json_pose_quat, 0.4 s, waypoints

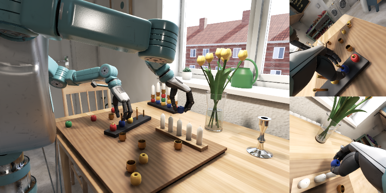R 609 -197 146, 1 0 -100, 73 -68 1, 23, tips 15 27 124, 24 65 125, 6 66 126. L 439 4 92, 0 0 -100, -17 99 0, 35, tips 15 -22 124, 24 -72 125, 7 -72 125. Base. Camera 19 -706 374, 60 77 -23, 79 -62 0
{"right": {"position": [0.609, -0.197, 0.146], "rotation": [0.004, 0.918, 0.397, 0.003], "gripper": 0.023, "thumb": [0.015, 0.027, 0.124], "index": [0.024, 0.065, 0.125], "middle": [0.006, 0.066, 0.126]}, "left": {"position": [0.439, 0.004, 0.092], "rotation": [0.002, 0.086, -0.996, -0.002], "gripper": 0.035, "thumb": [0.015, -0.022, 0.124], "index": [0.024, -0.072, 0.125], "middle": [0.007, -0.072, 0.125]}, "base": [0.000, 0.000, 0.000]}

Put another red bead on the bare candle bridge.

{"right": {"position": [0.582, -0.095, 0.148], "rotation": [-0.001, 0.896, 0.444, 0.000], "gripper": 0.008, "thumb": [0.015, 0.031, 0.123], "index": [0.024, 0.063, 0.124], "middle": [0.006, 0.063, 0.124]}, "left": {"position": [0.438, 0.055, 0.146], "rotation": [0.000, 0.196, -0.981, -0.002], "gripper": 0.052, "thumb": [0.015, -0.013, 0.124], "index": [0.024, -0.080, 0.125], "middle": [0.006, -0.080, 0.125]}}
